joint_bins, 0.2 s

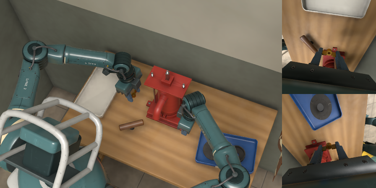R joints 89 36 -96 94 -87 80 139, 484 -133 117, -2 10 -99, -99 -14 1, 41. L joints 96 33 -106 93 -83 71 151, 491 122 112, 1 -11 -99, 100 6 0, 41. Torso joints 248. Base. Camera -92 -484 1532, 36 35 -86, 58 -81 -9

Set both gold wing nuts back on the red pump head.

142 128 138 128 141 146 122 72 142 130 137 129 140 145 127 72 128 128 128 128
